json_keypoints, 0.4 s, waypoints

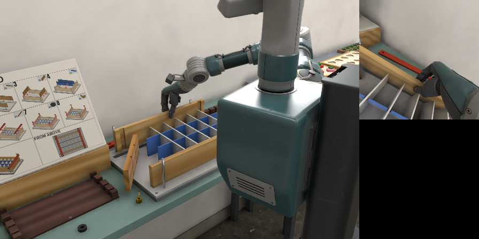R 599 -269 93, 8 13 -99, 99 -16 5, 10, tips 15 35 126, 21 61 128, 4 60 128, -10 40 66, -22 39 60. Base. Camera -253 630 660, 60 -67 -43, -76 -65 -3
{"arm": {"points": [589.8, -285.0, 211.6, 584.0, -267.1, 92.1, 613.9, -271.9, 93.8], "thumb": [14.8, 35.4, 126.1], "index": [20.9, 61.0, 127.7], "middle": [4.0, 60.4, 127.9], "ring": [-9.8, 40.0, 65.8], "little": [-21.5, 39.2, 59.6]}, "base": [0.0, 0.0, 0.000]}

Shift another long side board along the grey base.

{"arm": {"points": [590.9, -274.5, 212.1, 590.1, -257.0, 93.0, 609.9, -259.8, 94.1], "thumb": [15.3, 61.1, 116.5], "index": [20.2, 47.7, 123.7], "middle": [4.6, 49.7, 123.5], "ring": [-9.9, 40.0, 66.6], "little": [-21.1, 39.3, 60.3]}, "base": [0.0, 0.1, 0.000]}
